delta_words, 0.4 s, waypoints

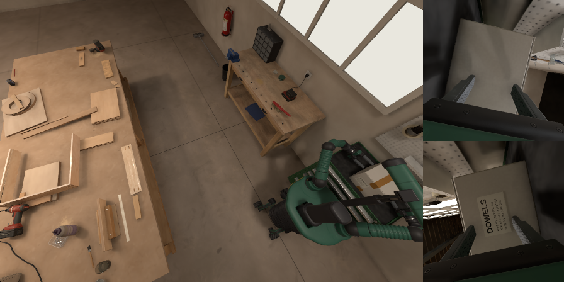R 1597 1330 175, -21 0 98, 1 100 0, 80. L 1479 1329 452, 57 0 -82, 0 -100 0, 80. Base. Camera 1493, 3 89 45, 100 -4 0

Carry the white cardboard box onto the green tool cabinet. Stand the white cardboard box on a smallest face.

R left 4 down 2 away 11 ccw 8 close 1 L right 4 down 3 near 12 cw 7 close 1
